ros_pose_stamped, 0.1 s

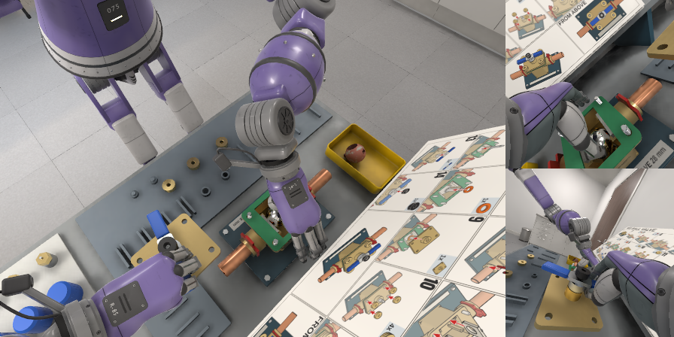R 518 -184 143, -7 46 -89, 25 87 43, 0, tips 16 45 121, 24 52 124, 5 41 119, -11 43 56. L 568 -6 53, 4 0 -100, -98 20 -4, 92, tips 14 1 124, 21 -105 124, 4 -106 125, -12 -107 122. Base. Camera 655 -160 605, -37 30 -88, 66 75 -2
right_pose: {position: {x: 0.5185, y: -0.1843, z: 0.1429}, orientation: {x: -0.112, y: -0.965, z: -0.230, w: 0.062}}
right_gripper: {position: 0.0000}
right_thumb: {thumb_x: 0.0159, thumb_y: 0.0451, thumb_z: 0.1209}
right_index: {index_x: 0.0239, index_y: 0.0516, index_z: 0.1239}
right_middle: {middle_x: 0.0052, middle_y: 0.0414, middle_z: 0.1186}
right_ring: {ring_x: -0.0109, ring_y: 0.0431, ring_z: 0.0560}
left_pose: {position: {x: 0.5675, y: -0.0058, z: 0.0533}, orientation: {x: -0.633, y: 0.774, z: -0.012, w: 0.015}}
left_gripper: {position: 0.0919}
left_thumb: {thumb_x: 0.0145, thumb_y: 0.0011, thumb_z: 0.1236}
left_index: {index_x: 0.0213, index_y: -0.1053, index_z: 0.1244}
left_middle: {middle_x: 0.0041, middle_y: -0.1062, middle_z: 0.1253}
left_ring: {ring_x: -0.0124, ring_y: -0.1069, ring_z: 0.1216}
base: {forward: 0.0000, left: 0.0000, turn_left: 0.000}

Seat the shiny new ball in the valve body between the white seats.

right_pose: {position: {x: 0.5181, y: -0.1845, z: 0.1458}, orientation: {x: -0.113, y: -0.964, z: -0.229, w: 0.066}}
right_thumb: {thumb_x: 0.0170, thumb_y: 0.0720, thumb_z: 0.1069}
right_index: {index_x: 0.0174, index_y: 0.0295, index_z: 0.1119}
right_middle: {middle_x: 0.0042, middle_y: 0.0339, middle_z: 0.1130}
right_ring: {ring_x: -0.0108, ring_y: 0.0437, ring_z: 0.0565}
left_pose: {position: {x: 0.5705, y: -0.0086, z: 0.0533}, orientation: {x: -0.590, y: 0.808, z: -0.012, w: 0.014}}
left_gripper: {position: 0.0810}
left_thumb: {thumb_x: 0.0170, thumb_y: -0.0116, thumb_z: 0.1246}
left_index: {index_x: 0.0214, index_y: -0.1055, index_z: 0.1244}
left_middle: {middle_x: 0.0041, middle_y: -0.1055, middle_z: 0.1250}
left_ring: {ring_x: -0.0125, ring_y: -0.1072, ring_z: 0.1217}
base: {forward: 0.0001, left: 0.0000, turn_left: 0.000}
